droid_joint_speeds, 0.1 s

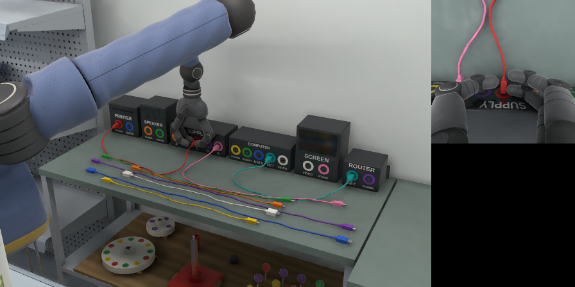R joints 107 16 -121 91 -64 17 63, 812 -25 37, -2 0 -100, -19 98 0, 15, tips 0 -20 158, 15 18 159, -15 18 159. Torso joints 676. Base. Camera -396 -1181 824, 68 60 -42, 65 -76 -2

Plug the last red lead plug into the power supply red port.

[0.04, 0.01, 0.02, 0.02, -0.03, 0.02, 0.00, 0.83, 0.000, 0.000, 0.000, 0.000, 0.000, 0.000, 0.000, 0.020, 0.010, 0.001, 0.000, 0.000, 0.00]
